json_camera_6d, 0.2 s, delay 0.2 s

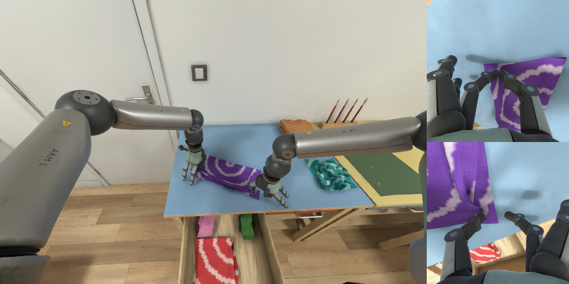R 215 230 639, 2 67 75, 93 26 -26, 36, tips 0 -33 147, 23 103 129, 0 20 147, -23 102 130. L -80 139 726, 0 75 66, 53 -56 64, 0, tips 0 9 145, 23 -78 145, 0 -5 148, -23 -78 145. Base. Camera 1410, 0 -73 -69
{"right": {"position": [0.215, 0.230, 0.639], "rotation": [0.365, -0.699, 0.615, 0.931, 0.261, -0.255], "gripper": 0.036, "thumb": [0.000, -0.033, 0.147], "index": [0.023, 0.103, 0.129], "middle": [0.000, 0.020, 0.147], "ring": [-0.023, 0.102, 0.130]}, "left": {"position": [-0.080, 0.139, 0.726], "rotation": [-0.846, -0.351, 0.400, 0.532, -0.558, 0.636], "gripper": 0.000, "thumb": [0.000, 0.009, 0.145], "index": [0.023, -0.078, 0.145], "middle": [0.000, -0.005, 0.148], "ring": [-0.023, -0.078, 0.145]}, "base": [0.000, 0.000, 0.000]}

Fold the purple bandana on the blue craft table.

{"right": {"position": [0.237, 0.229, 0.634], "rotation": [0.372, -0.696, 0.615, 0.928, 0.252, -0.276], "gripper": 0.022, "thumb": [0.000, -0.006, 0.139], "index": [0.023, 0.103, 0.129], "middle": [0.000, 0.020, 0.147], "ring": [-0.023, 0.103, 0.129]}, "left": {"position": [-0.086, 0.137, 0.727], "rotation": [-0.850, -0.354, 0.389, 0.526, -0.560, 0.640], "gripper": 0.000, "thumb": [0.000, -0.022, 0.125], "index": [0.023, -0.078, 0.145], "middle": [0.000, 0.042, 0.109], "ring": [-0.023, -0.078, 0.145]}, "base": [0.000, 0.000, 0.000]}
